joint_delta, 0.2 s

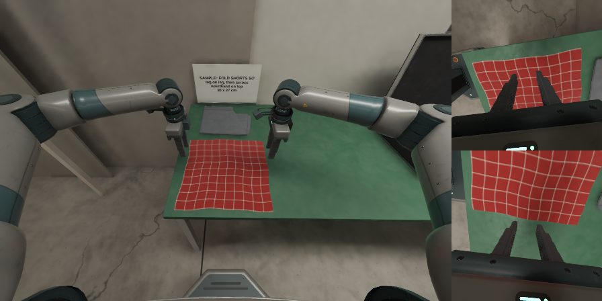R joints 80 38 -87 102 -98 89 -24, 603 -186 148, 0 0 -100, 100 -2 0, 44. L joints 84 36 -92 100 84 -85 -26, 612 174 148, 0 0 -100, 100 -2 0, 43. Torso joints 765. Base. Head 0 49. Camera 135 0 687, 66 0 -75, 0 -100 0

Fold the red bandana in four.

R496500501499497499499500 L497500499499497502500500 T479 B500500500
